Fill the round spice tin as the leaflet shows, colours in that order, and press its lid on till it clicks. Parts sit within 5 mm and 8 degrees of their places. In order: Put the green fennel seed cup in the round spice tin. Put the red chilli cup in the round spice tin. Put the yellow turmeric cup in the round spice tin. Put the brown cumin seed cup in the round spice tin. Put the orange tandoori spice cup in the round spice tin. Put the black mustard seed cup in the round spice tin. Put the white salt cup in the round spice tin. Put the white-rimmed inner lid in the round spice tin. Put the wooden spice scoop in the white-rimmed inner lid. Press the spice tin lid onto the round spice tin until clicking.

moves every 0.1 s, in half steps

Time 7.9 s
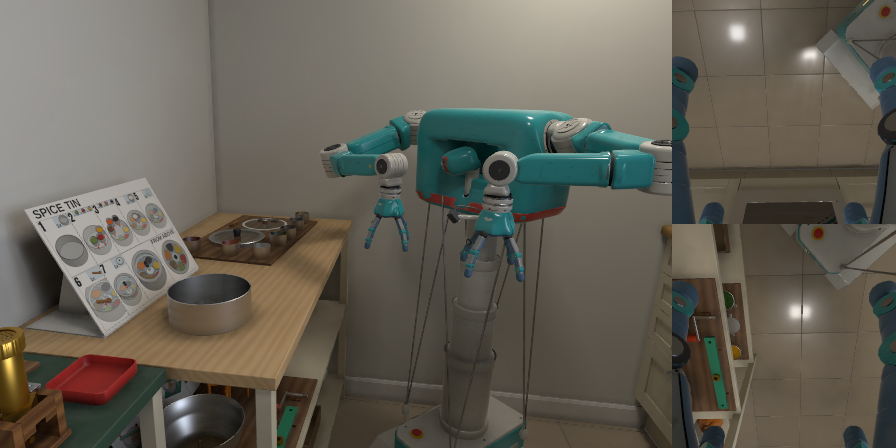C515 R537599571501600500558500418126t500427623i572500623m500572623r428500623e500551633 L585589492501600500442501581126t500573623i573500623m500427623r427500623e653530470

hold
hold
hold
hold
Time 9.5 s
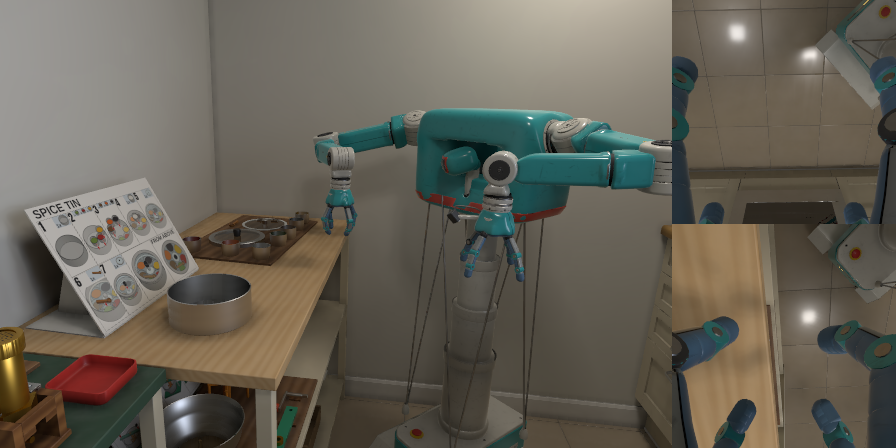C515 R501598597500600500555500416065t500456623i535500623m500535623r465500623e492543668 L585589492501600500442501581126t500573623i573500623m500427623r427500623e653530470

R439496546t500512500i488500500m500488500r512500500
R439496544500502500500t500512500i488500500m500488500r512500500
R439496544500502500500t500512500i488500500m500488500r512500500
R439496546t500512500i494500500m500494500r506500500
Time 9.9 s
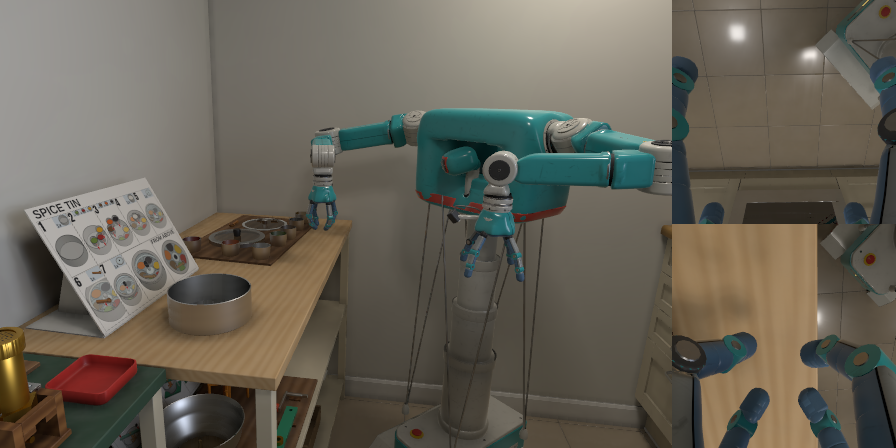C515 R488598606500600500553500415038t500470623i522500624m500521624r478500624e493540678 L585589492501600500442501581126t500573623i573500623m500427623r427500623e653530470

R439496546500502500500t500512500i494500500m500494500r506500500
R441496546t500509500i498500499m500499499r502500499
R439494544500502502500t500506497i487500495m500487495r513500495
R439494544500502502500t500503500i498500500m500498500r502500500
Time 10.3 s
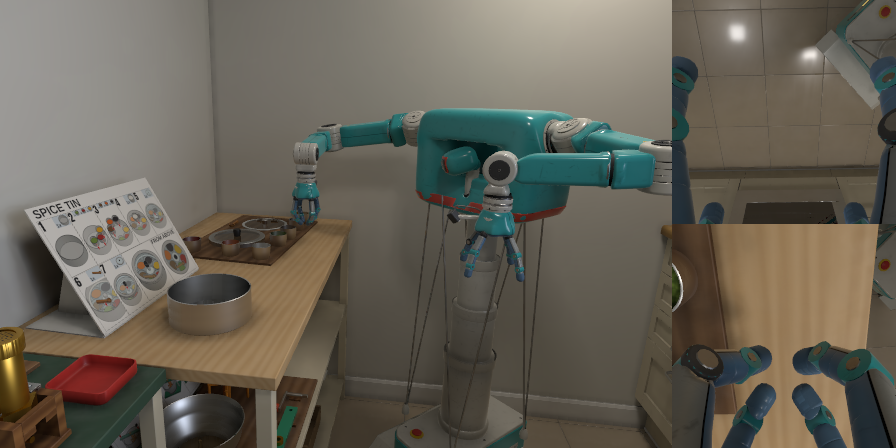C515 R474597616500600500552500415020t500481622i514500621m500514621r486500621e494537685 L585589492501600500442501581126t500573623i573500623m500427623r427500623e653530470

R439496546500502500500t500506498i492500497m500492497r508500497
R439496546500502500500t500513494i485500491m500485491r515500491
R439496544t500499500i501500500m500501500r499500500
R441498544500502500500t500497503i508500504m500508504r492500504
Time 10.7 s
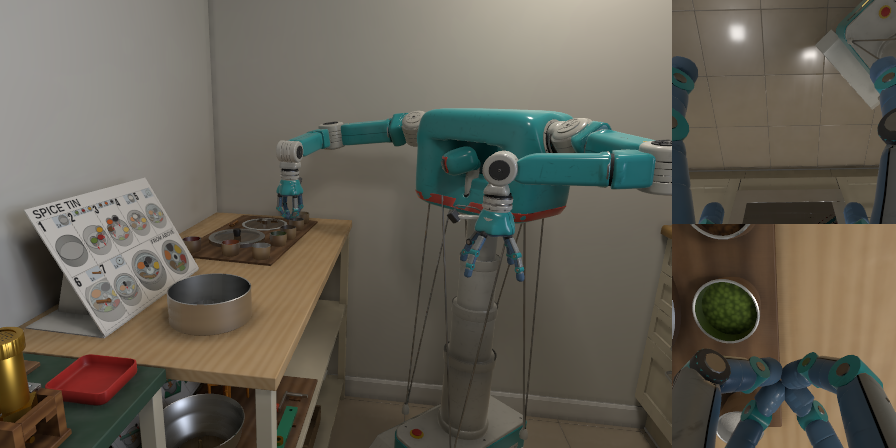C515 R461597626500600500551500414009t500487620i509500619m500509619r491500619e496535689 L585589492501600500442501581126t500573623i573500623m500427623r427500623e653530470

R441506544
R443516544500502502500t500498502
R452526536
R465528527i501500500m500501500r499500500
